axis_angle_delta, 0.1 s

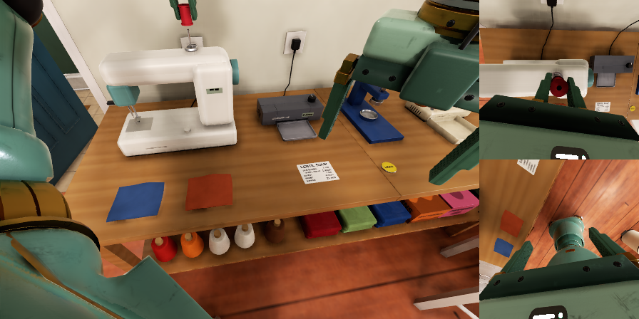R 411 13 329, -1 0 -100, 0 -100 0, 110. L 592 505 369, 28 19 -94, 54 -84 -1, 29. Camera 185 47 488, 54 39 -74, 59 -81 0

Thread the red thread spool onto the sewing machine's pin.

right position: 0.0 0.0 0.0
left position: 0.2 0.1 -0.3; rotation: 0.12 -0.99 -0.04 0.1; gripper: 0.0
